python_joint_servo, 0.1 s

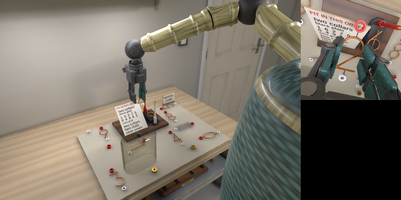R joints 116 7 64 91 -63 -70 61, 714 172 195, 0 0 -100, 20 -98 0, 37. Torso joints 677. Base. Camera -105 398 648, 82 -29 -49, -34 -94 -2
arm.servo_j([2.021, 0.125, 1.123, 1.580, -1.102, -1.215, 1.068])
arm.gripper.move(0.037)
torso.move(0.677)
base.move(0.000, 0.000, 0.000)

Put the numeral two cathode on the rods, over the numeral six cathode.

arm.servo_j([2.026, 0.188, 1.105, 1.606, -1.111, -1.223, 1.028])
arm.gripper.move(0.032)
